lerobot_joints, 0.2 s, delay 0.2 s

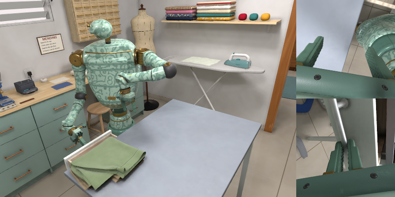R joints 0 8 -2 83 90 -64 -158, 430 -129 748, 48 74 -47, 25 39 88, 10. L joints 92 41 -105 137 106 -106 100, 314 165 962, 7 12 -99, -53 -84 -14, 80. Torso joints 366. Base. Camera 1455 448 1598, -89 -12 -43, -11 99 -5
{"right_j1.pos": 0.1, "right_j2.pos": 7.8, "right_j3.pos": -1.8, "right_j4.pos": 83.3, "right_j5.pos": 89.6, "right_j6.pos": -63.9, "right_j7.pos": -158.1, "right_grip.pos": 9, "left_j1.pos": 92.3, "left_j2.pos": 40.7, "left_j3.pos": -105.0, "left_j4.pos": 136.9, "left_j5.pos": 106.1, "left_j6.pos": -106.3, "left_j7.pos": 99.7, "left_grip.pos": 73, "t1.pos": 366.0, "forward.pos": 0.0, "left.pos": 0.0, "turn_left.pos": 0.0}

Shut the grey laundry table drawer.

{"right_j1.pos": 4.0, "right_j2.pos": 4.4, "right_j3.pos": -3.9, "right_j4.pos": 79.8, "right_j5.pos": 85.1, "right_j6.pos": -61.7, "right_j7.pos": -157.3, "right_grip.pos": 6, "left_j1.pos": 92.4, "left_j2.pos": 40.8, "left_j3.pos": -104.9, "left_j4.pos": 136.8, "left_j5.pos": 106.3, "left_j6.pos": -106.3, "left_j7.pos": 99.6, "left_grip.pos": 73, "t1.pos": 365.4, "forward.pos": 0.0, "left.pos": 0.0, "turn_left.pos": 0.0}
